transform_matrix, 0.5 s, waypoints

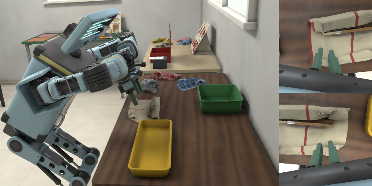R 461 -75 78, 34 3 -94, 30 -95 8, 16. L 464 93 76, 35 -2 -94, -31 -94 -9, 16. Base. Camera 674 -1431 645, -13 93 -35, 99 11 -6
right matrix: 0.891 0.302 0.339 0.461 0.310 -0.950 0.032 -0.075 0.332 0.077 -0.940 0.078; gripper: 0.016
left matrix: 0.883 -0.315 0.348 0.464 -0.327 -0.945 -0.025 0.093 0.337 -0.092 -0.937 0.076; gripper: 0.016
base: 0.000 0.000 0.000

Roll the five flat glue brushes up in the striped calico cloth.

right matrix: 0.854 0.491 0.171 0.449 0.497 -0.867 0.008 -0.075 0.152 0.078 -0.985 0.088
left matrix: 0.846 -0.502 0.178 0.454 -0.510 -0.860 -0.001 0.093 0.154 -0.090 -0.984 0.086
